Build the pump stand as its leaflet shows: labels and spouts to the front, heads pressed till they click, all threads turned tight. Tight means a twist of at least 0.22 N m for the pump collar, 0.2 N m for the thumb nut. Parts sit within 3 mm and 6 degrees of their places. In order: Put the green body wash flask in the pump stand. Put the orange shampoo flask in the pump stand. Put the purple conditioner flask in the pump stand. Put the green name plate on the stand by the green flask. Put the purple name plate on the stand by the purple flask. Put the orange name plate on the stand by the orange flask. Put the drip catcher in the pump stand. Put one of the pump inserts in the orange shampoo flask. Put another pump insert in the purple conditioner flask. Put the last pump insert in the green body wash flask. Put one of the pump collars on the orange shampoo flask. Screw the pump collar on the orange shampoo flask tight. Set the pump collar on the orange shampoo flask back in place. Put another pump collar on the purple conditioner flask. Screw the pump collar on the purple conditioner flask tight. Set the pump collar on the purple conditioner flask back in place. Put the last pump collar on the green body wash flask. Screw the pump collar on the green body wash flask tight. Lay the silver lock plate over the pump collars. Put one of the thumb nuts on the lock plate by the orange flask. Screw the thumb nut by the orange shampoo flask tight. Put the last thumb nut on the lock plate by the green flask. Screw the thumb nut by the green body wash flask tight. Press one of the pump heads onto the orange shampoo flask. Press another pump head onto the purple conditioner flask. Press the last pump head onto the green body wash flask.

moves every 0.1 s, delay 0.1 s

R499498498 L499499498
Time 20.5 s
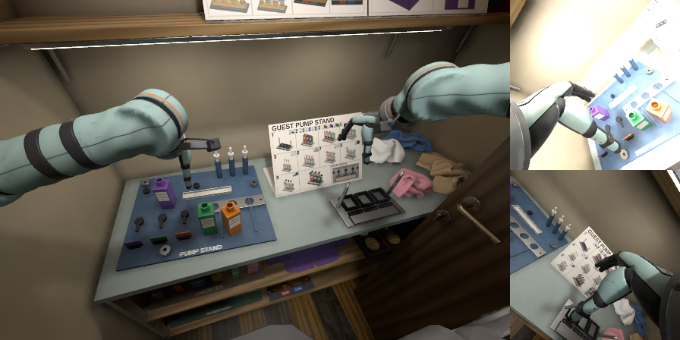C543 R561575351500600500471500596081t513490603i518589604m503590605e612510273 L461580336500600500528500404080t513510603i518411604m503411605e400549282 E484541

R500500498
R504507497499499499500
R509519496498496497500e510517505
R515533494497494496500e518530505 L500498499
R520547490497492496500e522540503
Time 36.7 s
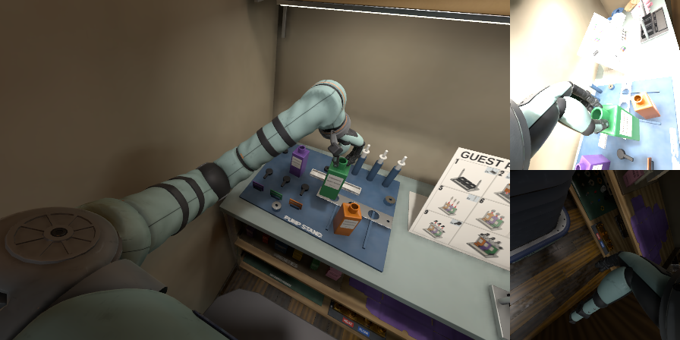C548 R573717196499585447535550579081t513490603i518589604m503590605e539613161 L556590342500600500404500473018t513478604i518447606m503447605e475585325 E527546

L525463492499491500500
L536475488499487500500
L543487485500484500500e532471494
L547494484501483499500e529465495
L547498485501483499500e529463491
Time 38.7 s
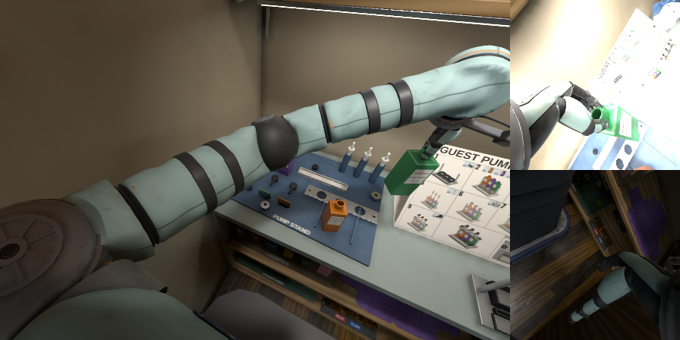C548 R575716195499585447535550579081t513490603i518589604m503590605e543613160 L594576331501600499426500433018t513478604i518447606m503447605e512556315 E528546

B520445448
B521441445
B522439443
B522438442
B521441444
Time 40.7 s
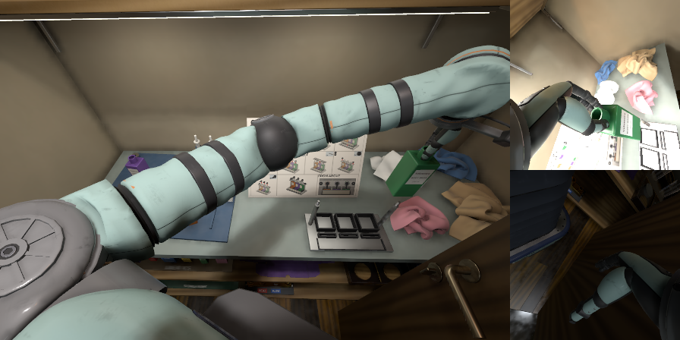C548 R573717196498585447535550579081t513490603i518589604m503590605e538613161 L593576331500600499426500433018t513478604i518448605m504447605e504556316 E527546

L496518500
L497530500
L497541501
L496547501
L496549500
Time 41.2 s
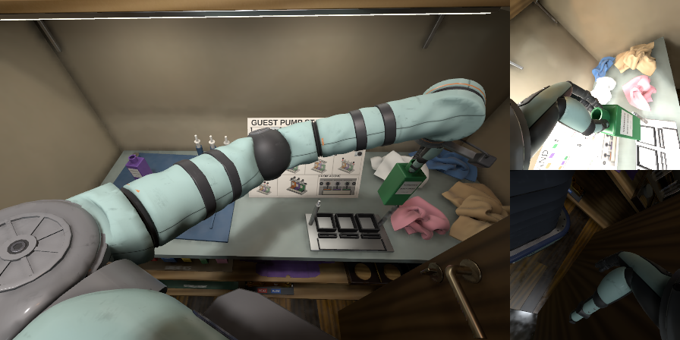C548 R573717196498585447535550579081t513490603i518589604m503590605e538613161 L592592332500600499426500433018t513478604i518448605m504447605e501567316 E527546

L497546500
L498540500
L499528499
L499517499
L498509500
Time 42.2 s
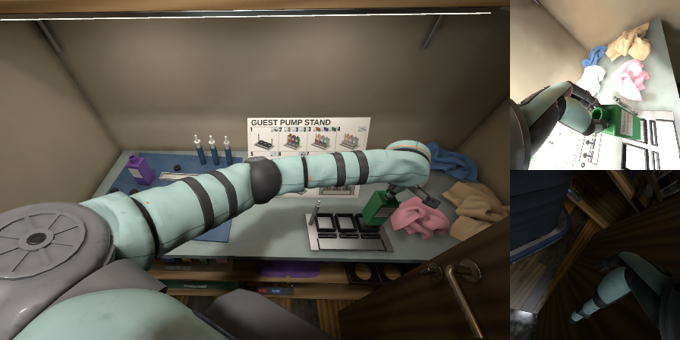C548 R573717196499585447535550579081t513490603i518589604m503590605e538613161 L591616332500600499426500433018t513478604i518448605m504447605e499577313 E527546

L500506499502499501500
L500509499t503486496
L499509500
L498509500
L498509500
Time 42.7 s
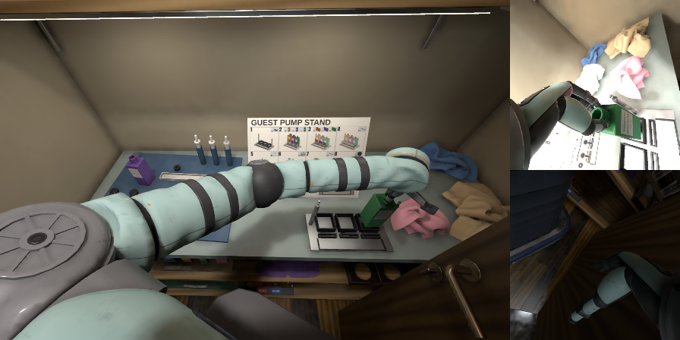C548 R573717196498585447535550579081t513490603i518589604m503590605e538613161 L592621332499600501426500432018t514478605i518447605m504447605e500579311 E527546

L499505500
hold
hold
hold
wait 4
L498502500
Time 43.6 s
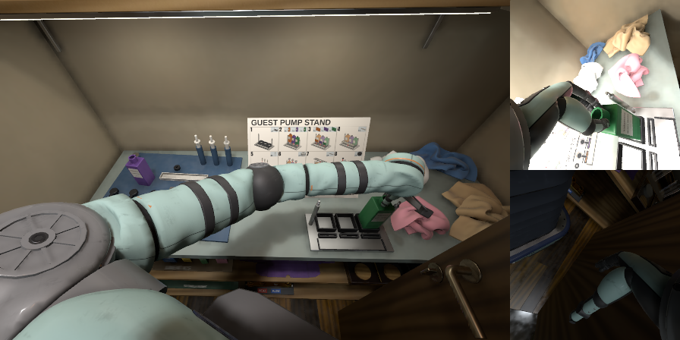C548 R573717196499585447535550579081t513490603i518589604m503590605e538613161 L592624332499600501426500432018t514478605i518447605m504447605e500579311 E527546

L498506500t500485496i499510497
L499508500e501498501
L499508500e501497501
Le500499501
hold
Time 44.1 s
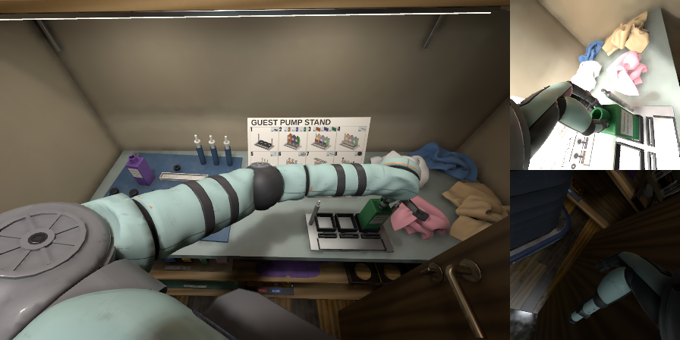C548 R573717196498585447535550579081t513490603i518589604m503590605e538613161 L592628332499600501426500432018t513478604i518447606m504447605e500579311 E527546

hold
hold
L499499500500499500500t501489498i499508498m500503499
Lt500496499i500503499m500501499
L499498499500499500500t500501500i500499500m500499500
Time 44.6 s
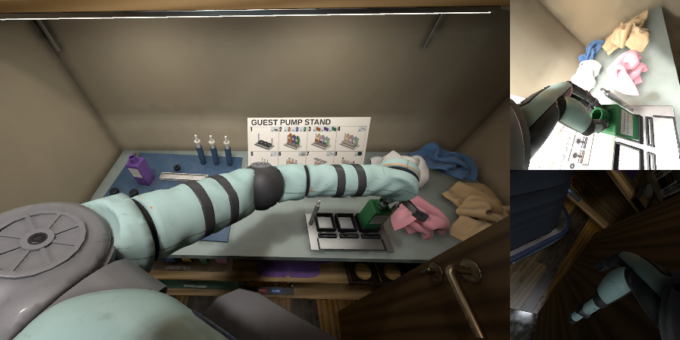C548 R573717196499585447535550579081t513490603i518589604m503590605e538613161 L592628332499600501427500432019t513479605i518447606m504446605e501579311 E527546

Lt500501500m500499500
Lt500501500i500498500m500498500
L498497500t500502500i500498500m500497500
L498489500t500505500i500493500m500494500
L498480500t500510500i500488500m500489500
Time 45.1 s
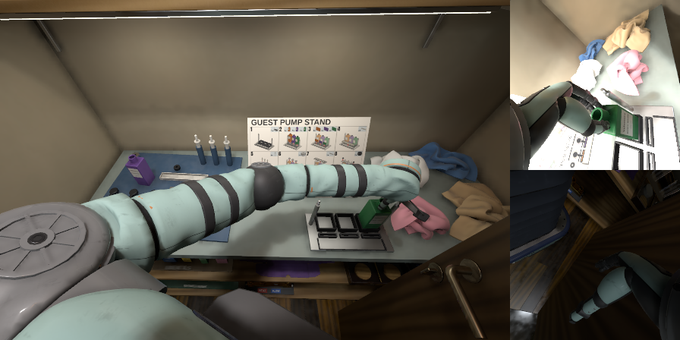C548 R573717196499585447535550579081t513490603i518589604m503590605e538613161 L592626332499600501427500431027t513482605i518443606m504442605e500579311 E527546

L493469502t500508500m500490500
L485463505500502500500t500504500
L473469510500505500500
L460480514500507500500e461503528
L452491517499509500500
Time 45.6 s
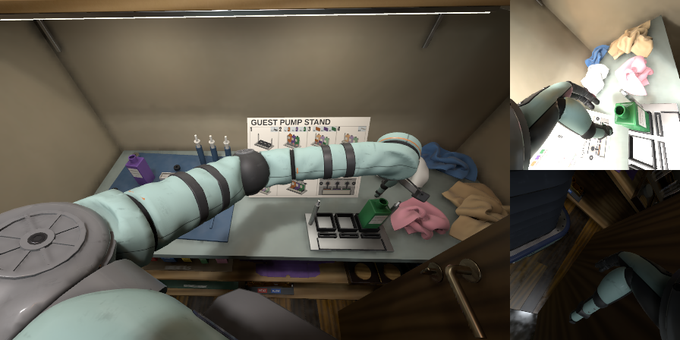C548 R573717196498585447535550579081t513490603i518589604m503590605e538613161 L581611336500600502423501436044t513489605i518433606m504432605e489577322 E527546

L449498519499509500500
L448500519499509500500
L447501517499510501500
L447501516500510501500
L447501515500510501500
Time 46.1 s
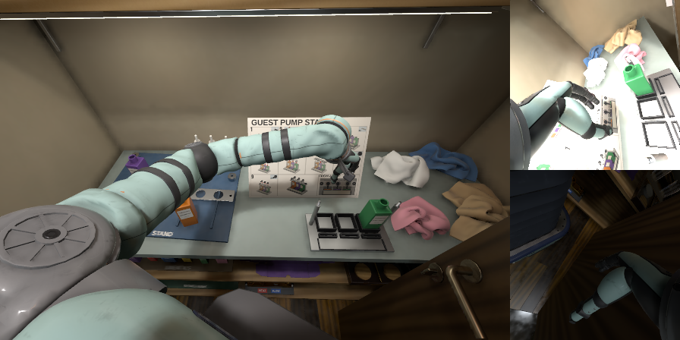C548 R573717195499585447535550579081t513490603i518589604m503590605e539613161 L554611345501600501413501451044t513489605i518433606m504432605e460582330 E527546

L447501513499510501500
L446502511499510501500
L446502509499510500500
L445501507499510500500
L445501505499510501500
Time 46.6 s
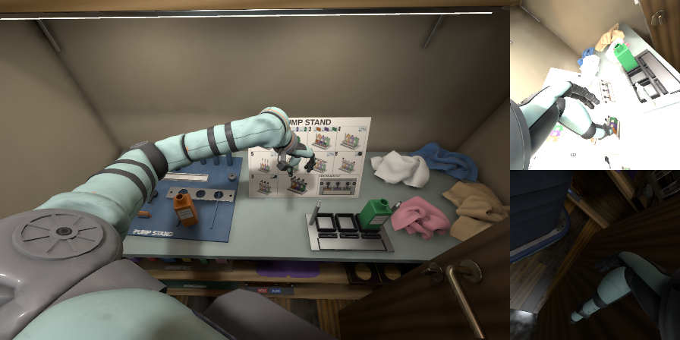C548 R573717195499585447535550579081t513490603i518589604m503590605e539613161 L525613351501600501405501468044t513489605i518433606m504432605e431581329 E527546

L446501502499510501500
L446501500499510501500
L446501498500510501500
L446502495499510500500e457486477
L446502493499510500500e459486474
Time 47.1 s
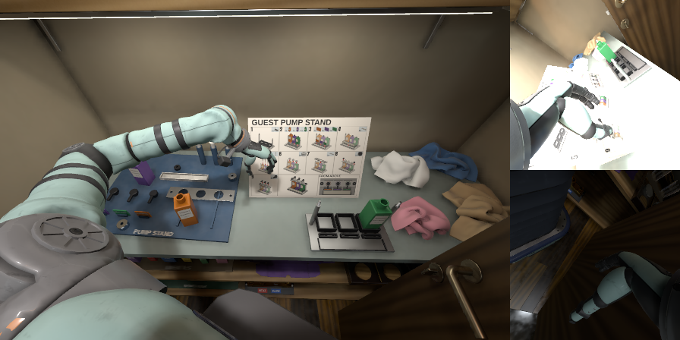C548 R574717195499585447535550579081t513490603i518589604m503590605e539613161 L495614351501600501401501486044t513489605i518433606m504432605e406574319 E527546

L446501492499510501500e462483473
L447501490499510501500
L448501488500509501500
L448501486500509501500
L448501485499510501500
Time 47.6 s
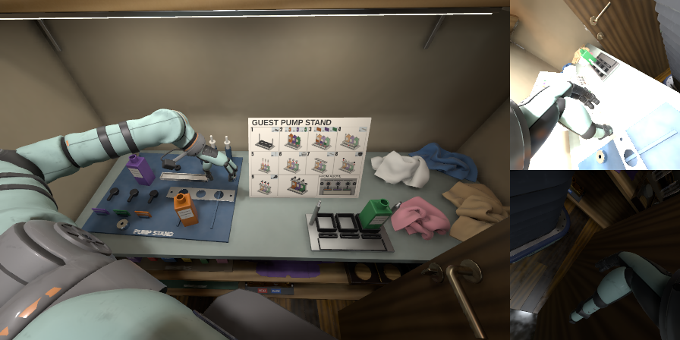C548 R574717196499585447535550579081t513490603i518589604m503590605e539613161 L466615345501600501400501504044t513489605i518433606m504432605e387562303 E527546

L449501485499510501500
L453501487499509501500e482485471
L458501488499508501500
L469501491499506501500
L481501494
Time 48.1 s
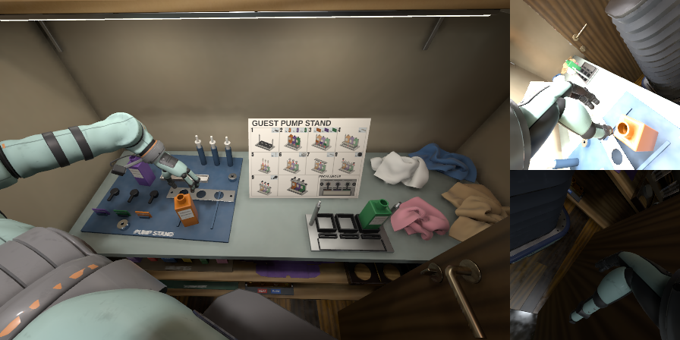C548 R574717196499585447535550579081t513490603i518589604m503590605e540614161 L443616338501600500402501519044t513489605i518433606m504432605e379556290 E527546

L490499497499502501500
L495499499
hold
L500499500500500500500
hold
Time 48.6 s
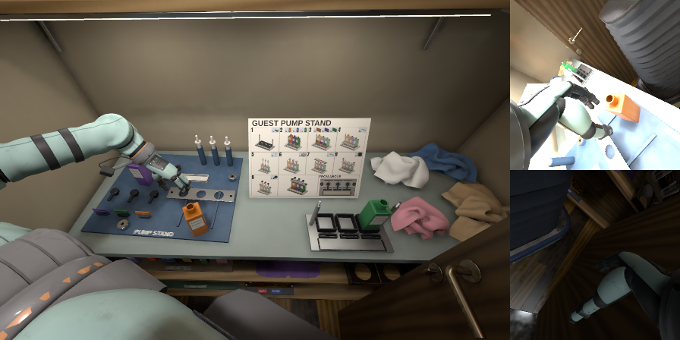C548 R574717196499585447535550579081t513490603i518589604m503590605e539614161 L440617337500600500402501521044t513489605i518433606m504432605e378556288 E527546

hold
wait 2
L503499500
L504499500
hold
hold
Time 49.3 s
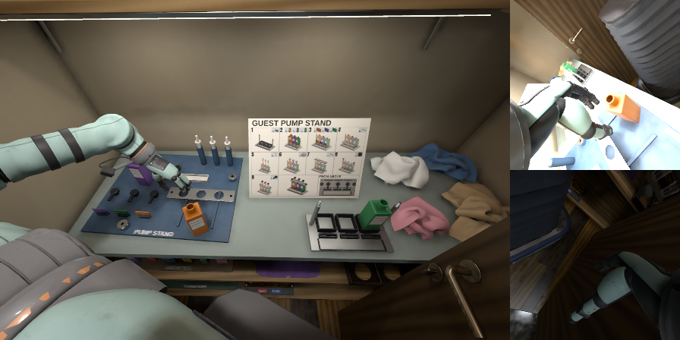C548 R574717196499585447535550579081t513490603i518589604m503590605e539614161 L440617338500600500402500521044t513489605i518433606m504432605e378556288 E527546

L502498499
L507498496500502500500
L513498492500504500500
L518498487500506500500
L520498485501507500500
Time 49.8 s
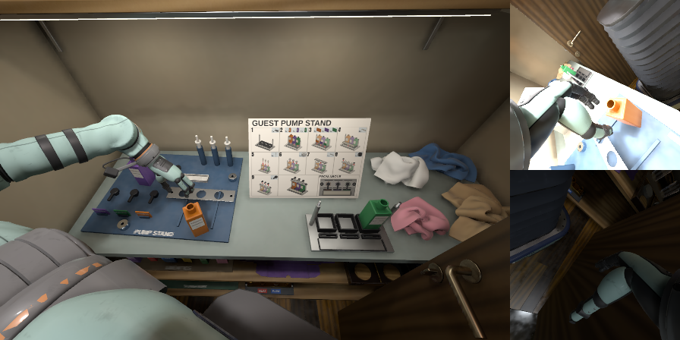C548 R574717196499585447535550579081t513490603i518589604m503590605e540614161 L445616334500600500404500526044t513489605i518433606m504432605e379556289 E527546

L516498488500506500500
L511498492500504500500
L507498495500502500500
L504498498500501500500
hold
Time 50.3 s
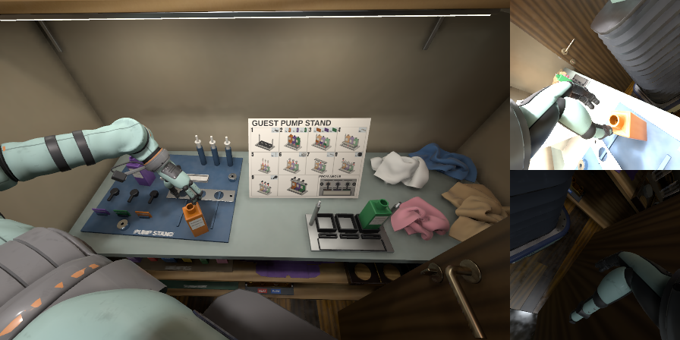C548 R574717196499585447535550579081t513490603i518589604m503590605e539614161 L450616330500600500406500533044t513489605i518433606m504432605e379556291 E527546

L502499500
hold
hold
L500506499
L500515499499499500500
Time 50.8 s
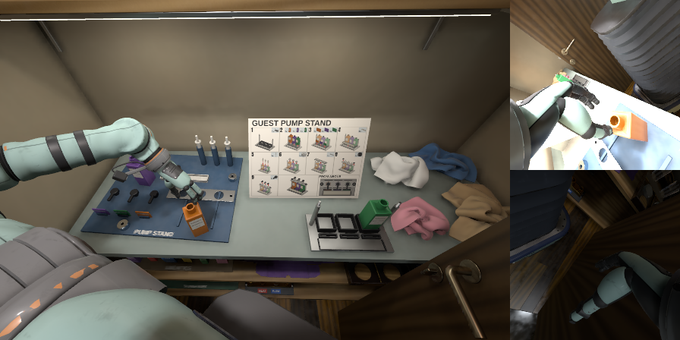C548 R574717196499585447535550579081t513490603i518589604m503590605e539614161 L450618330500600500406500533044t513489605i518433606m504432605e379557291 E527546

L500519500
L500520500
L501517500
L501512500
L501507500
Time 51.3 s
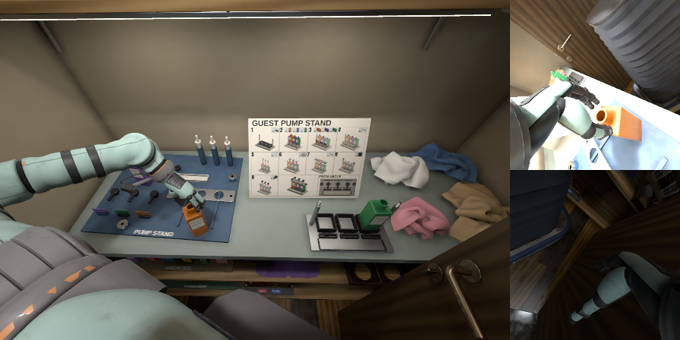C548 R574717196499585447535550579081t513490603i518589604m503590605e539614161 L450628330500600499405501532044t513489605i518433606m504432605e380564291 E527546

L501503500
L501501500
hold
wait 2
Lt500493500i499506500m500505500
hold
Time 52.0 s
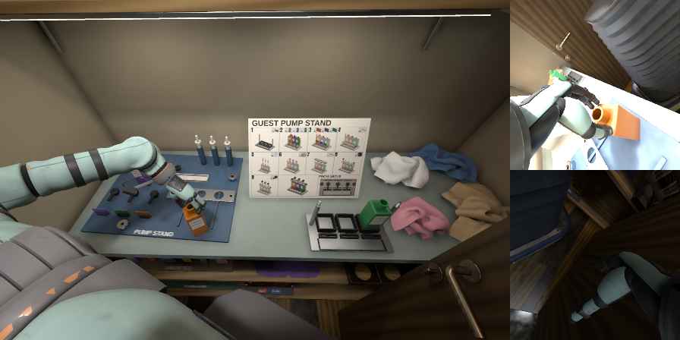C548 R574717196499585447535550579081t513490603i518589604m503590605e539614161 L450629330500600499405500532041t513488605i518434606m504433605e380565291 E527546

Lt500494500i500507500m500505500
Lt500495500i500508500m500505500
Lt500495500i500508500m500505500
Lt500495500i500508500m500505500
Lt500495500i500508499m500505500
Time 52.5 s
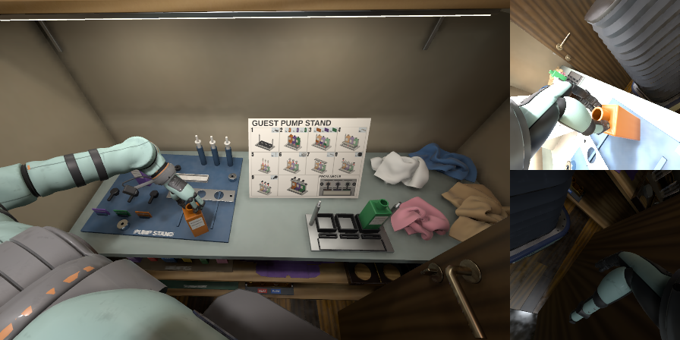C548 R574717196499585447535550579081t513490603i518589604m503590605e539614161 L450629330500600499405500532023t513479605i518445606m504442605e380565291 E527546

Lt500500499i500503499m500505500
Lm500505500
Li500501499m500505500
Li500502500m500501500
Lt500493499i500505499m500501499
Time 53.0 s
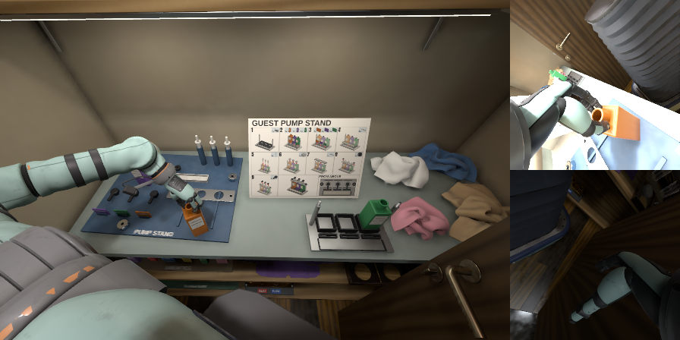C548 R574717196499585447535550579081t513490603i518589604m503590605e539614161 L450629330500600499405500532021t513481604i518447606m504447606e380565291 E527546

Lt500487498i499508498m500502499
Lt501484496i499510496m500504498
hold
Li500511497m500506498
L501496500
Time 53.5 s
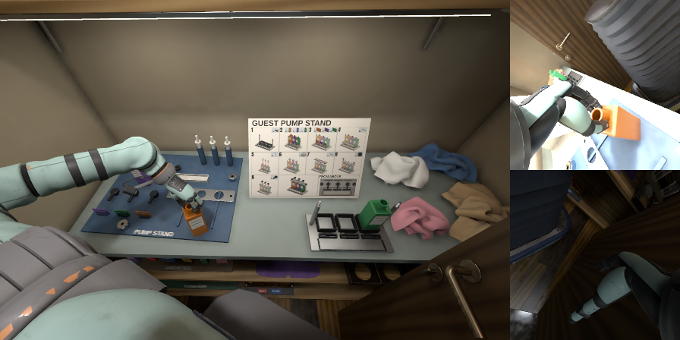C548 R574717196499585447535550579081t513490603i518589604m503590605e539614161 L450629330500600499405500532018t513479604i518448605m503447605e380565291 E527546

L501492500
L501485499
L501477499
L502475500
L502479500
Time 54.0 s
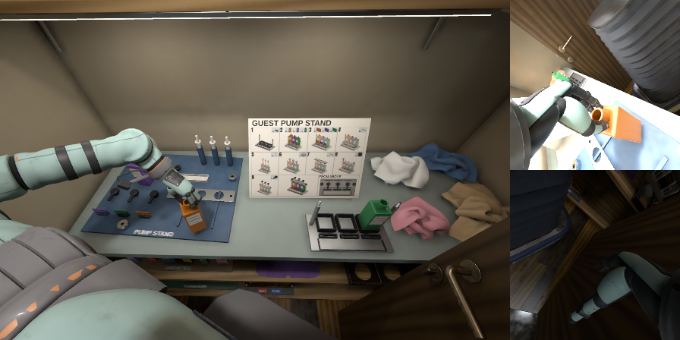C548 R574717196499585447535550579081t513490603i518589604m503590605e539614161 L450621330500600500405500532018t513479604i519449606m503448605e380558291 E527546

L501485500
L501491500
L501495500
hold
hold
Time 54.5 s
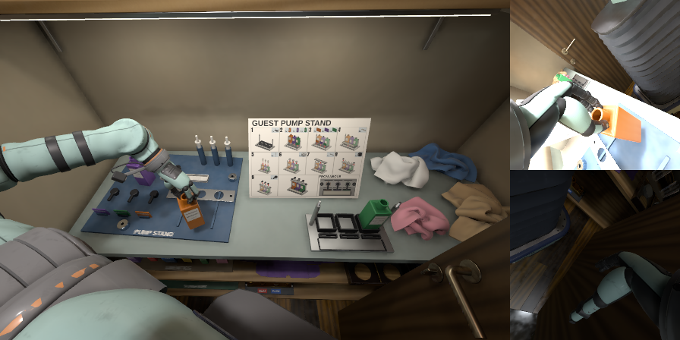C548 R574717196499585447535550579081t513490603i518589604m503590605e539614161 L450617330500600499405500532018t513479604i519449606m503448605e379556291 E527546

L510495500
L522492500500502500500
L535487501500504500500
L545483501500506500500
L551482501500506500500
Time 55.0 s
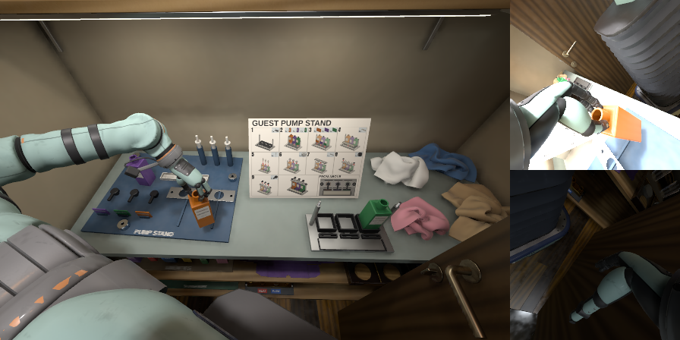C548 R574717196499585447535550579081t513490603i518589604m503590605e540614161 L463612330500600499407500537018t513479604i519449606m503448605e385557301 E527546

L553481501500506499500
L554480501500507499500
L554480501500507499500
L554480501500506499500
L554480501500506499500
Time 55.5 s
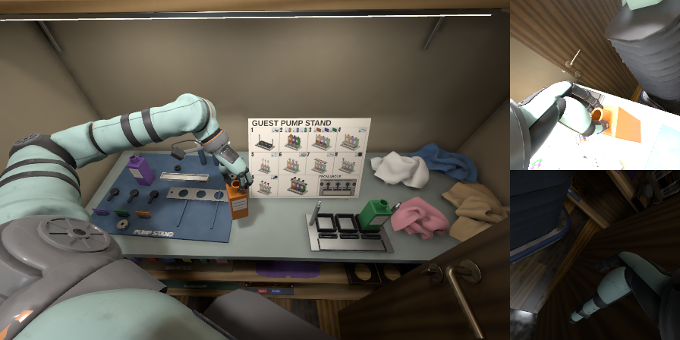C548 R574717196499585447535550579081t513490603i518589604m503590605e539614161 L491602331500600499413500549018t513479604i519449606m503448605e405567321 E527546

L554480500500507499500
L554480500500507499500
L554480500500506498500
L553480500500506498500
L553480500500506499500
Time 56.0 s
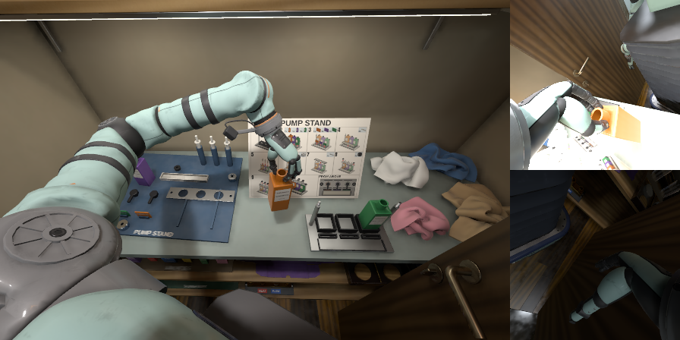C548 R573717196499585447535550579081t513490603i518589604m503590605e539614161 L520592331500600498420501559018t513479604i519449606m503448605e434566335 E527546

L553480500501506499500
L554483500501507499500
L553489500500507498500
L548502500500506498500
L541517500500504499500
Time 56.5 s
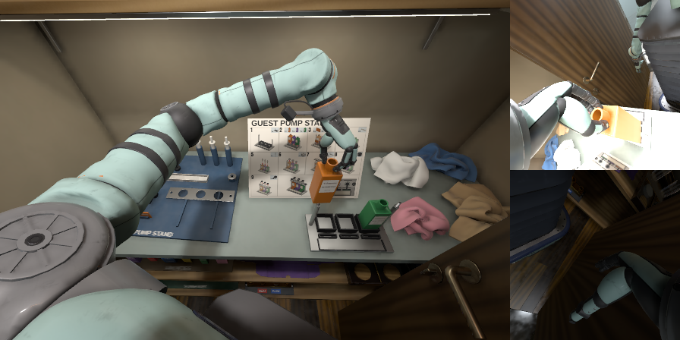C548 R573717196499585447535550579081t513490603i518589604m503590605e539614161 L548587332501600498428502569018t513479604i519449606m503448605e465562336 E527546

L527535500501503499500
L514547499
L505549499t502486497i498511496
L500545500
L499534499
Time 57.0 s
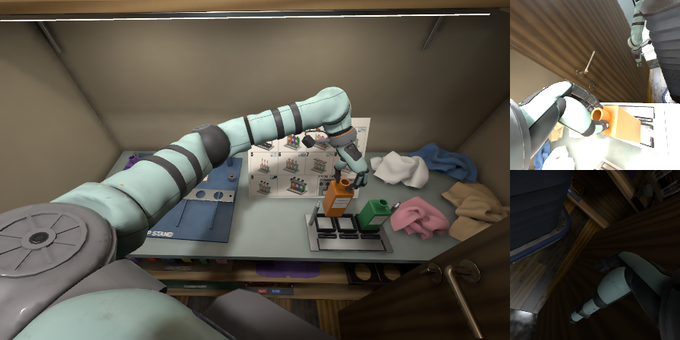C548 R573717196499585447535550579081t513490603i518589604m503590605e539614161 L557610332501600498430502571018t513479604i517449606m503448605e473574330 E527546

L499521499
L499511499
L499505499
hold
hold
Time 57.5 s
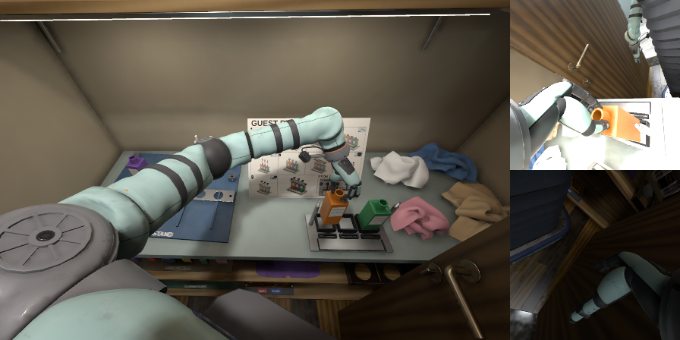C548 R573717196499585447535550579081t513490603i518589604m503590605e539614161 L557617332502600498430502571018t513480605i517449606m503448605e473578329 E527546

hold
hold
hold
L497498499
hold
hold
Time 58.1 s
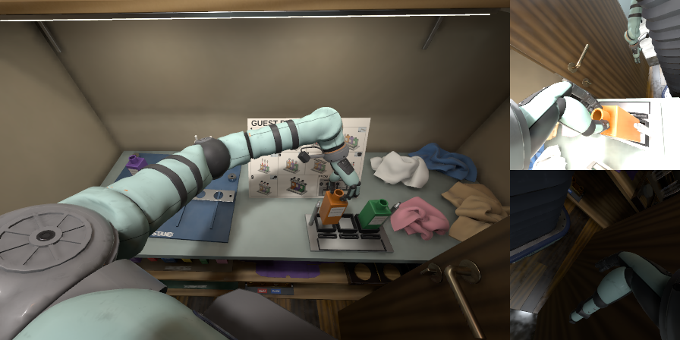C548 R573717196499585447535550579081t513490603i518589604m503590605e539614161 L556617332502600498430502571018t513480605i517449606m503448605e472578329 E527546

hold
L499499499500503501500
L499500498500505501500t500485496i500510496m501504498
L499502498500504501500
L498505499500503501500
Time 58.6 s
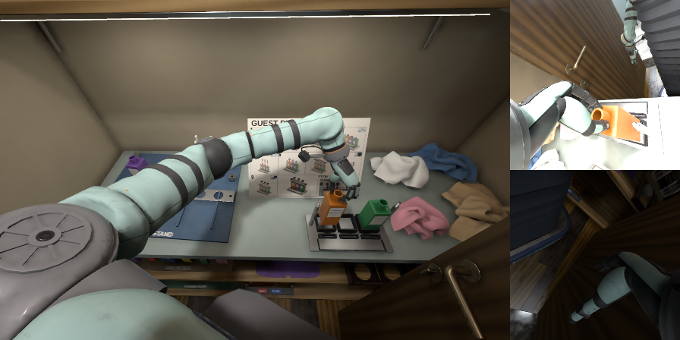C548 R573717196499585447535550579081t513490603i518589604m503590605e539614161 L556618332500600498433501575018t513480605i518449605m504448605e474578329 E527546

L499507499
L499508499
L499508499
L499507500
L499503500
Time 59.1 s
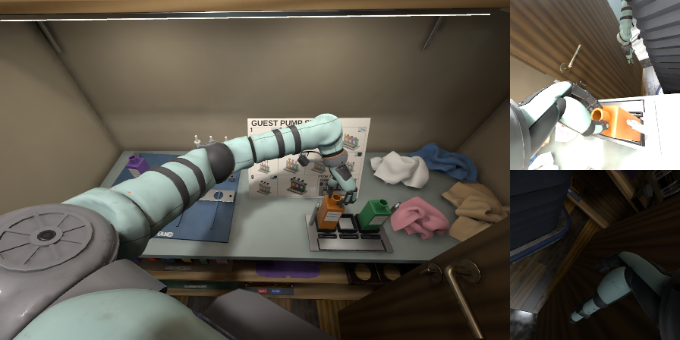C548 R573717196499585447535550579081t513490603i518589604m503590605e539614161 L556623332500600498434501575018t512480604i518449605m504448605e475580328 E527546

L499502499
hold
R500499500
L499500500
L499495500
L499488499
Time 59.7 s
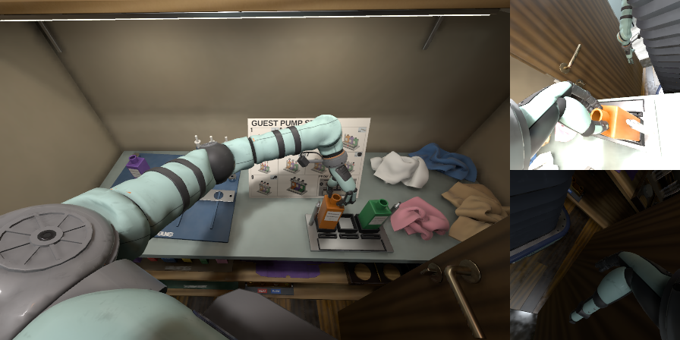C548 R573717196499585447535550579081t513490603i518589604m503590605e539614161 L556623332500600498434501575018t512480604i518450605m504448605e475580328 E527546

L500485499t503484496
L500486499
L499490499
L499493500
L499496500
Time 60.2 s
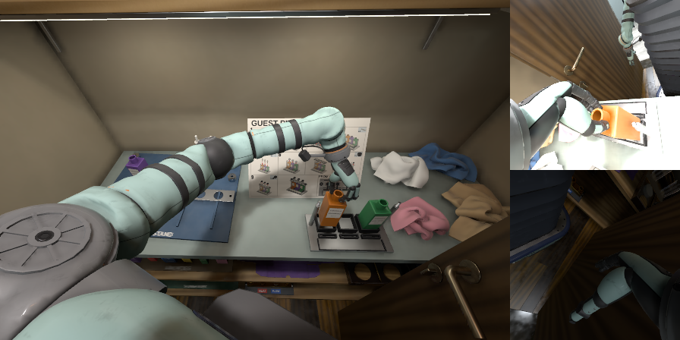C548 R573717196499585447535550579081t513490603i518589604m503590605e539614161 L556617332500600498434501575018t513480605i518449605m504448605e475577329 E527546

hold
hold
L500499499502498500500
L501500499503496499500
L500502499502496499500
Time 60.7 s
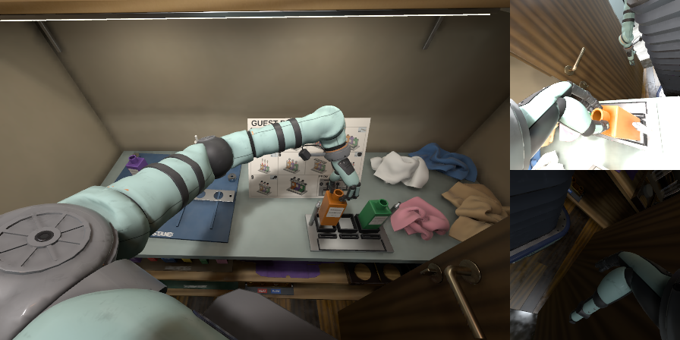C548 R573717196499585447535550579081t513490603i518589604m503590605e539614161 L556617332500600500433500574018t513480605i518449605m504448605e474577329 E527546

L500505500501497500500
L500507500501499500500
L499508499
L499508499
L499507499
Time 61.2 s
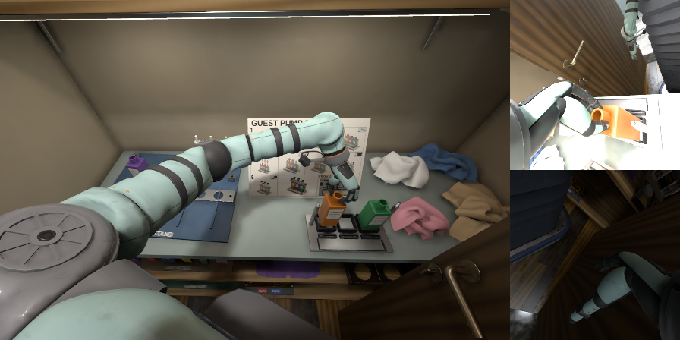C548 R573717196499585447535550579081t513490603i518589604m503590605e539614161 L556621332500600502430499572018t513480605i518449605m504448605e473580328 E527546

L499504499
hold
hold
hold
L499502500
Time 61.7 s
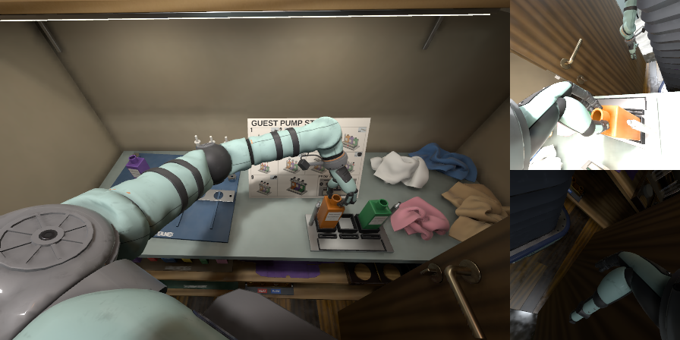C548 R573717196499585447535550579081t513490603i518589604m503590605e539614161 L556623332500600502430499572018t513480605i518449605m504448605e473581328 E527546

L499507500
L500508499
L500507499
L499504500
hold
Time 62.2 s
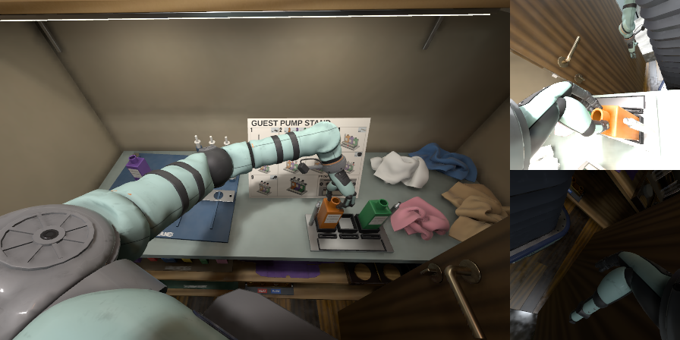C548 R573717196499585447535550579081t513490603i518589604m503590605e539614161 L557628332500600502430499572018t513480605i518449605m504448605e474583327 E527546

L499499499
hold
Lt502488497i500507498m500503499
L499498499500499500500t501496500i500502500m500501500
Lt500501500i500499500m500499500
Lt499501500m500499500
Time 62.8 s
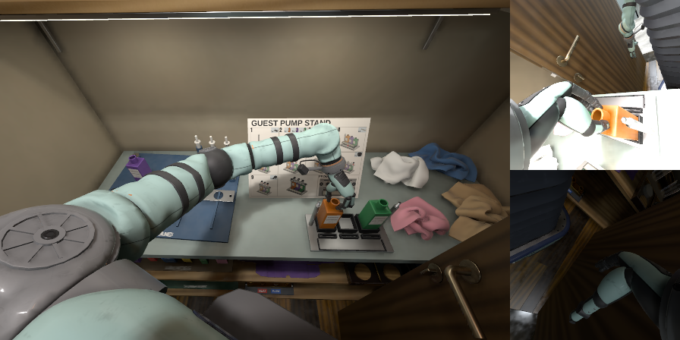C548 R573717196499585447535550579081t513490603i518589604m503590605e539614161 L556628332500600502430499571020t513481605i518448606m504447605e474583327 E527546

L499498500500499500500t500502500i500499500m500498500
Lt500502500i500498500m500497500
L499497500t500505500i500492500m500493500
L499490499t500509500i500487500m500488500
L498481500t500507500i500488500m500489500
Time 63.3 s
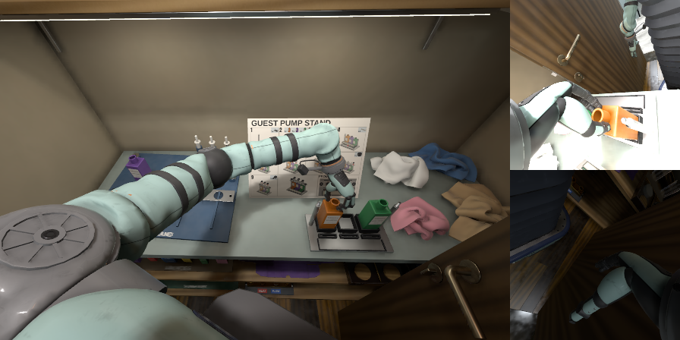C548 R573717196499585447535550579081t513490603i518589604m503590605e539614161 L556627332500600502429499571030t513485605i518442606m504442605e473582327 E527546

L492475502500498500500t500503500
L484474504500496500500
L470481508500492500500t500499500
L458491511500489500500
L451497514499487500500
